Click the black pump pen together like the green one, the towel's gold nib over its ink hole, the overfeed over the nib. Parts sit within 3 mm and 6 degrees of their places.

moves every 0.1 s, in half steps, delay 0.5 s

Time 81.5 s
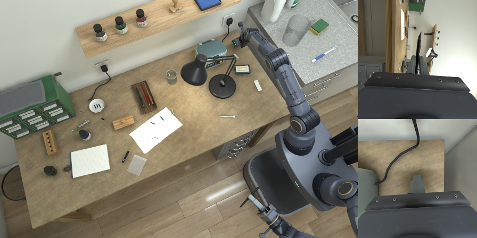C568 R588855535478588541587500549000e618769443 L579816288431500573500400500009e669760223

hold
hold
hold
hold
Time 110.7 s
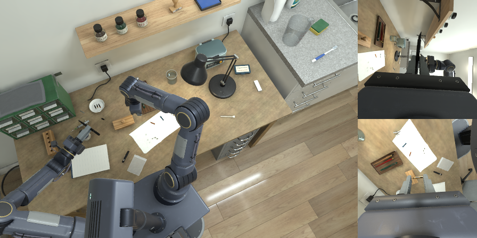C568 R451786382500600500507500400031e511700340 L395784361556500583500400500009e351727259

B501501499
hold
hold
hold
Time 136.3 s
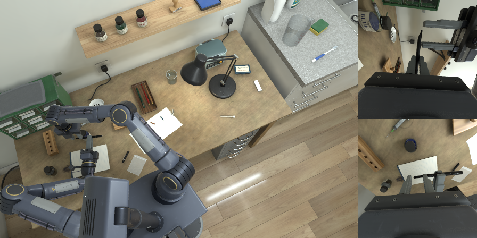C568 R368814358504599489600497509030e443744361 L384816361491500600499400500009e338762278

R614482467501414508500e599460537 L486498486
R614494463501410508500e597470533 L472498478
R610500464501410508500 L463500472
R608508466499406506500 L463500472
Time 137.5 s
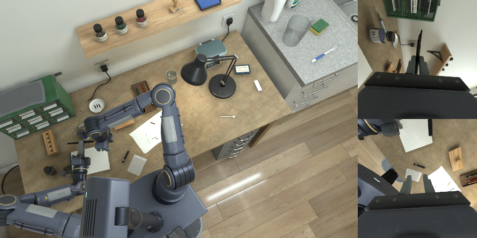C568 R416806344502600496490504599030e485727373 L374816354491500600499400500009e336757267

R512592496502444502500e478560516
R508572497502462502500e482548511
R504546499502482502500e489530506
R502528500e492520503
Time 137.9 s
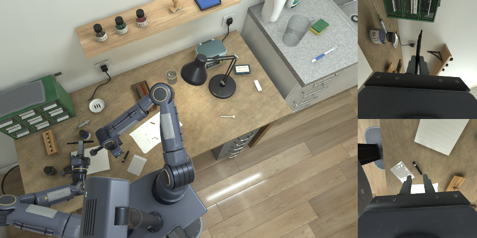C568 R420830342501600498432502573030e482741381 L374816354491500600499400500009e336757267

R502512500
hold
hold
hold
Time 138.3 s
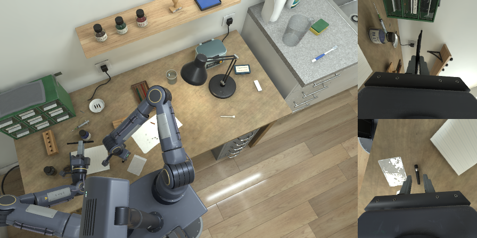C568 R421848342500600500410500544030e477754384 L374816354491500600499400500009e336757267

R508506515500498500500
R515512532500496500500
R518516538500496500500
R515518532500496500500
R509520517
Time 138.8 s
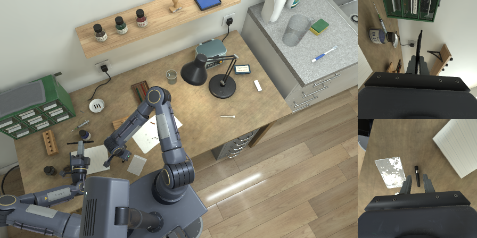C568 R422850342500600500410500543030e476757385 L374816354491500600499400500009e336757267

R505522505
R502518500
R502512498
hold
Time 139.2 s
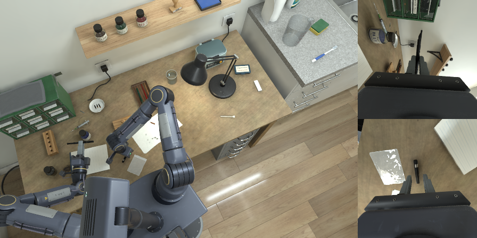C568 R424853347500600500409500541030e481757386 L374816354491500600499400500009e336757267

hold
hold
hold
hold
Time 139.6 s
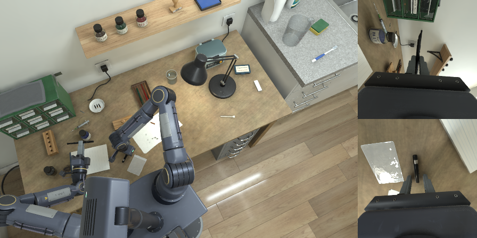C568 R425857350500600500408501540030e481760387 L374816354491500600499400500009e336757267

R502500498
R502500498500500500470
hold
hold
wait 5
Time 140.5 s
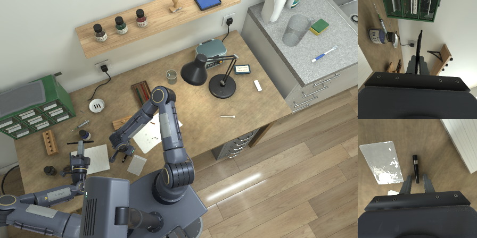C568 R425858350500600500408500540030e481760387 L374816354491500600499400500009e336757267

R502496500
R502484500
R500466500e510484498
R498438498500504500500e515468495
R496412499500510500500e521448491
R493392497500514500500e524434484
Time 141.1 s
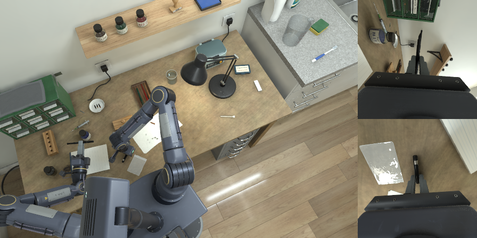C568 R425857349500600500408500540010e481760387 L374816354491500600499400500009e336757267

R489378498500516500500e525428478
R490374500500518500500e524430474
R488370500498522498500e522432472
R482374499498522498500e514440471
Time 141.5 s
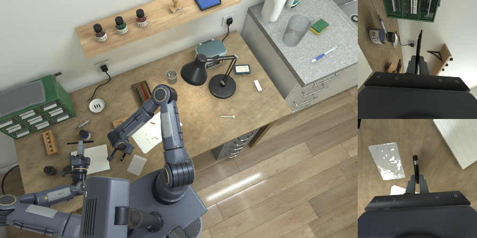C568 R424848350500600500409500542010e483756386 L374816354491500600499400500009e336757267

R469382497500522500500e497450470
R441404495500524500500e461470474
R410432496500526500500e424490480
R386464498500526498500e396510480
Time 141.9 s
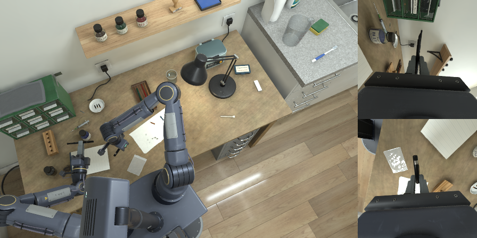C568 R422823349500600500415500553010e489741382 L374816354491500600499400500009e336757267

R378488496500524500500e385522476
R374498496502524500500e383530468
R374500496502524502500e386532460
R376502496502524502500e388538449
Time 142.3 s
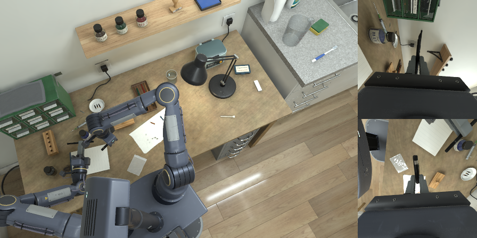C568 R413800349500600500425500567010e488730376 L374816354491500600499400500009e336757267

R376502498502524502500
R386504498502520502500
R398508498502516502500
R411528498500516502500
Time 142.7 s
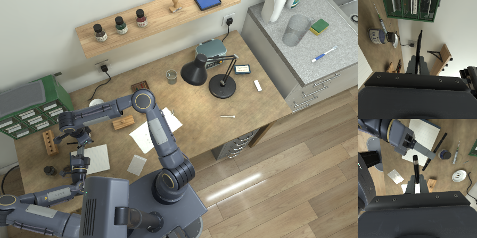C568 R387797348502600499438502579010e464734370 L373816354491500600499400500009e336757267

R427564500500518502500
R452586502502516502500
R483580507502512502500
R506556511
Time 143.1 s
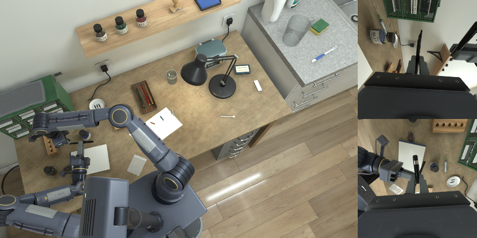C568 R362798347502600499451501587010e442742357 L373816354491500600499400500009e336757267

R520534511
R519516507
R512504502
hold
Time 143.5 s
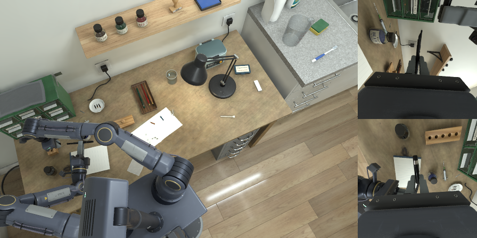C568 R348811347501600499462501592010e426754343 L373816354491500600499400500009e336757267

R504498499
hold
hold
hold
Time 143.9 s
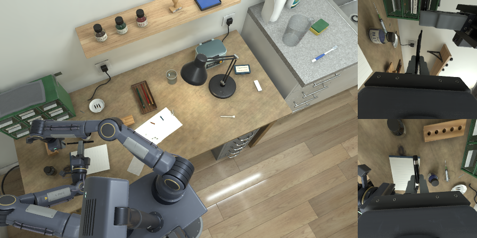C568 R351818349501600499463501593010e429756348 L374816354491500600499400500009e336757267

hold
R506498499500502500500
R510498500500502502500e506502513
R512498500
R510498500
R508498499
hold
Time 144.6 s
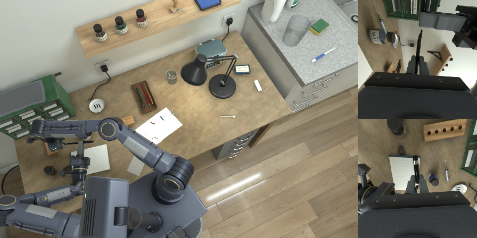C568 R351818349501600499463501593010e429756349 L373816354491500600499400500009e336757267

hold
R502498502
R502498502500502500500
R504498501500504500500
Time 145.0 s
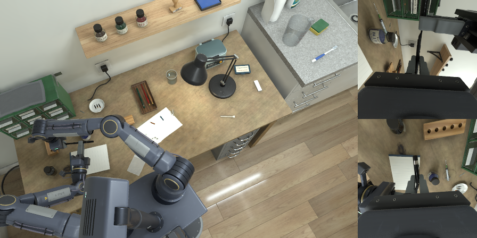C568 R352817349500600500464500593010e431755351 L374816354491500600499400500009e336757267

R504500501500510500500
R505498503500516500500
R505498503500522500500
R504498501500524500500
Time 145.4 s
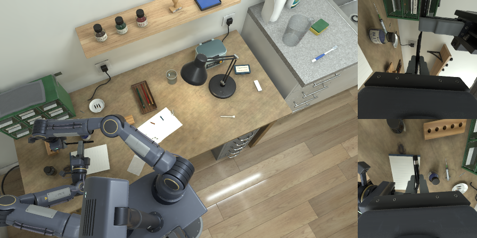C568 R353817349500600500464500593010e431755352 L373816354491500600499400500009e336757267

R506498501500526502500
R506498501501526504500
R506498501501516504500
hold
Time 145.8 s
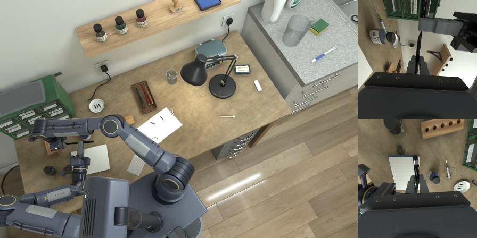C568 R353818350500600499471501596010e431755352 L373816354491500600499400500009e336757267

R502498500
hold
hold
hold
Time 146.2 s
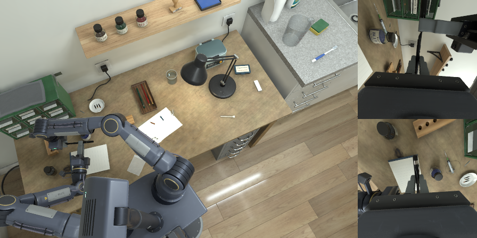C568 R353817350499600500489500599010e432754353 L373816354491500600499400500009e336757267

R510498498499500504500
R516498499499500508500
R521496503499502508500
R518498501499500506500
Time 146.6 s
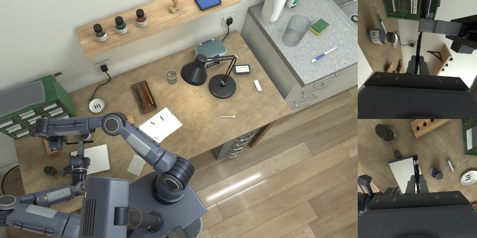C568 R353817350499600500491500600010e433753353 L373816354491500600499400500009e336757267

R514498500
hold
R506498499
R504500499
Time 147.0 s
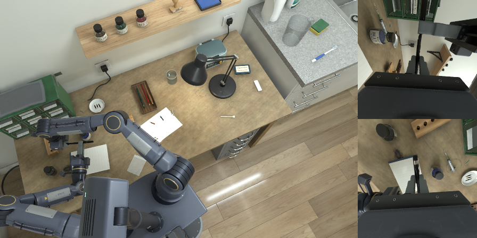C568 R355818350496600500491500600010e435752356 L373816354491500600499400500009e336757267

R504500501
R504502501
hold
R504500499e499510504
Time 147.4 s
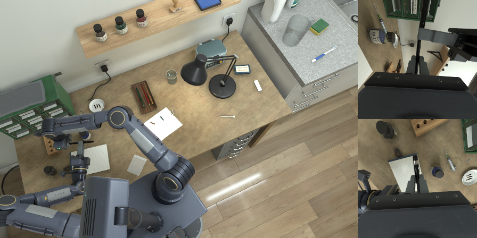C568 R357817350493600499491500600010e439750359 L373816354491500600499400500009e336757267

R506498499500500498500
R508498499
hold
R504498499
hold
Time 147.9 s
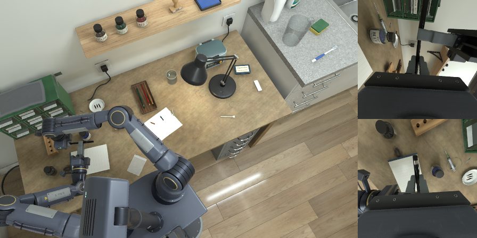C568 R358818351493600499491500600010e439750359 L373816354491501600499400500009e336757267

hold
hold
R508498499500500498500
R512496500
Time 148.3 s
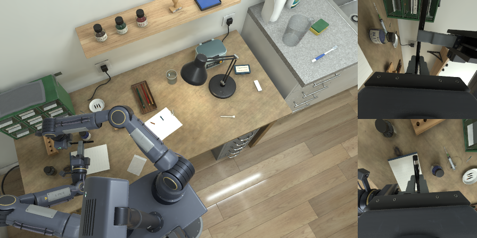C568 R358818351494600499491500600010e439751360 L373816354491500600499400500009e336757267

R512496500
R510496500
R508496501502500498500
R508496501
R506498499500500500500
R504500499
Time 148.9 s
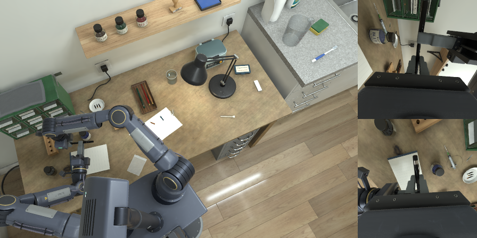C568 R359818351495600499491501600010e440751360 L373816354491500600499400500009e336757267

R502502500
R502502502
R504502499
R504502497
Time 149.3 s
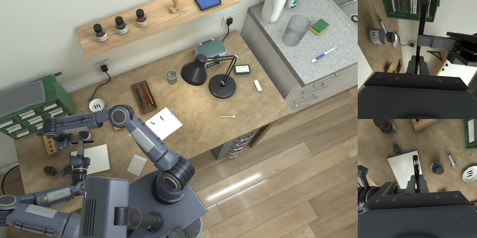C568 R361817351496600500491500600010e440750361 L374816354491500600500400500009e336757267

R504504499
R504504501
R504502501500500498500
R506500499
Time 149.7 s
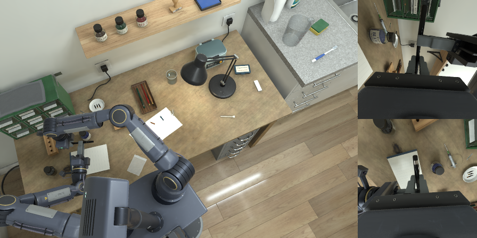C568 R360818351496600499491501600010e440750361 L373816354491501600499400501009e336757267

R506500497502500498500
R506498499502500498500
R508498501499500496500
R508498501
